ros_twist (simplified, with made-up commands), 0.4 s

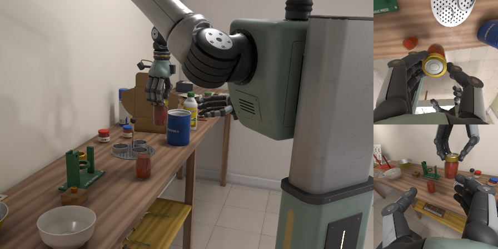R 455 -7 225, 30 93 -20, 95 -31 0, 78, tips 0 -49 145, 23 47 146, 0 47 146, -23 47 146. L 563 116 249, -2 1 -100, 53 -85 -2, 46, tips 0 30 144, 23 -23 146, 0 -34 147, -23 -25 146. Base. Camera -691 734 590, 83 -48 -29, -49 -87 4

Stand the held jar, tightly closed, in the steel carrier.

right_twist: {linear: {x: 0.000, y: 0.001, z: 0.000}, angular: {x: 0.00, y: 0.00, z: 0.00}}
right_gripper: {position: 0.079}
right_thumb: {thumb_x: 0.000, thumb_y: 0.000, thumb_z: 0.000}
right_index: {index_x: 0.000, index_y: 0.000, index_z: 0.000}
right_middle: {middle_x: 0.000, middle_y: 0.000, middle_z: 0.000}
right_ring: {ring_x: 0.000, ring_y: 0.000, ring_z: 0.000}
left_twist: {linear: {x: 0.142, y: 0.117, z: -0.155}, angular: {x: -0.01, y: -0.05, z: 0.30}}
left_gripper: {position: 0.031}
left_thumb: {thumb_x: 0.000, thumb_y: 0.000, thumb_z: 0.000}
left_index: {index_x: 0.000, index_y: 0.000, index_z: 0.000}
left_middle: {middle_x: 0.000, middle_y: 0.000, middle_z: 0.000}
left_ring: {ring_x: 0.000, ring_y: 0.000, ring_z: 0.000}
cmd_vel: {linear: {x: 0.000, y: 0.000}, angular: {z: 0.000}}
